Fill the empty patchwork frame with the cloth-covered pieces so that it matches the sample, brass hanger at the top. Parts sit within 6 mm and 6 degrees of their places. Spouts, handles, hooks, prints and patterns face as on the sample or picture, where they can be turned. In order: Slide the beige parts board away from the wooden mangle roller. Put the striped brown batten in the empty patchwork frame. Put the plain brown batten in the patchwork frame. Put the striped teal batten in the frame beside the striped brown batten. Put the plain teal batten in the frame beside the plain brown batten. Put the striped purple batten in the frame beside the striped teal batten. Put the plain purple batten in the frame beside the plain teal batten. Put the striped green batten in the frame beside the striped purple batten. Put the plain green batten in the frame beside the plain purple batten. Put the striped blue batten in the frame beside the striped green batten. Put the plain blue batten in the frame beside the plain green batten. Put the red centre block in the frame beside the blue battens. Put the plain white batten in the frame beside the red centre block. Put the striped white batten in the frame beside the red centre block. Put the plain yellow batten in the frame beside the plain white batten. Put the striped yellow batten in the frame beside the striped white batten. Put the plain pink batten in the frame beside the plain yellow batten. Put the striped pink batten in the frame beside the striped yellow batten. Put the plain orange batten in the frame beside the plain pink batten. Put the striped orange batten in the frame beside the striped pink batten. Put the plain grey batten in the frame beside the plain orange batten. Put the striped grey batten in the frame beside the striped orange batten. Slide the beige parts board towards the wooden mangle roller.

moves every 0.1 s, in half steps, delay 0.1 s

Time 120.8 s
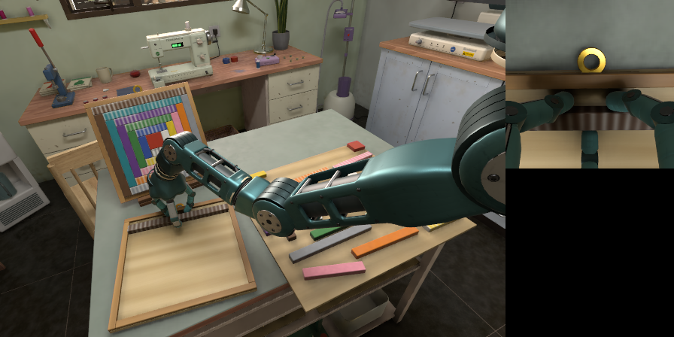C538 R437640383501600500596499473043t500471653i525514652m473516653e507594341

R500498500503500502500m502499500
R502490501516500505500
R503482502530500508500
R501482505532500509500
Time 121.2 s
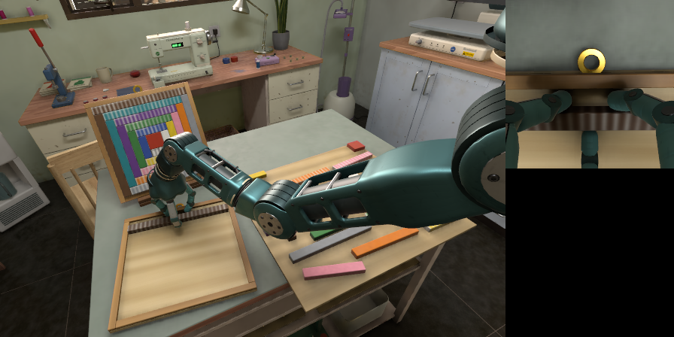C538 R437639383498600507596503473043t500470653i525515652m474515652e509599338

R498488508526500506500
R495494516514500504500
R492498521506500501500
R494498522
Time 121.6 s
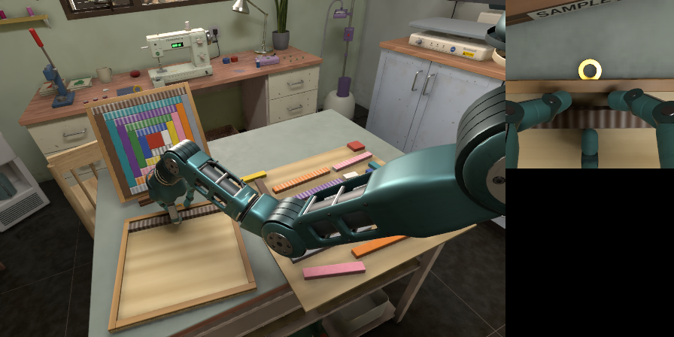C538 R437636386494597522596511474043t500470653i525515652m474515652e511601336

R495498516
R499500509
hold
hold
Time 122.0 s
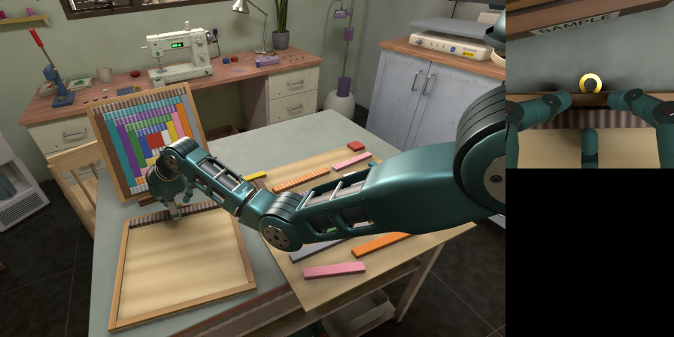C538 R436636389494597522596511474043t500470653i525515652m474515652e510600337

hold
R500496500
R500486500e500488500
R500470500e500472500
R500456500e500458500
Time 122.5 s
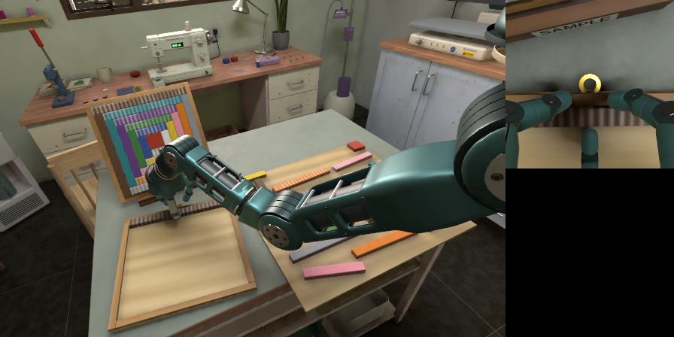C538 R436634389494597522596511474042t500470653i525515652m474515652e510599337

R500446500e499452502
R500446500e499452502
R500452500e500454500
R500456500e500456500
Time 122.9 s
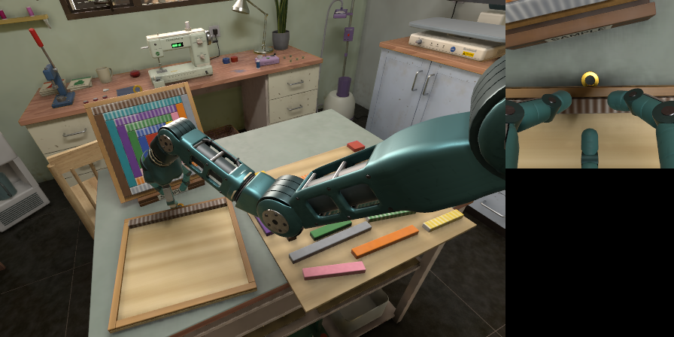C538 R436624389494597522596511474042t500470653i525515652m474515652e509590337

R500456500e500456500
R500454500e500456500
R500456500e500456500
R500458500e500456500
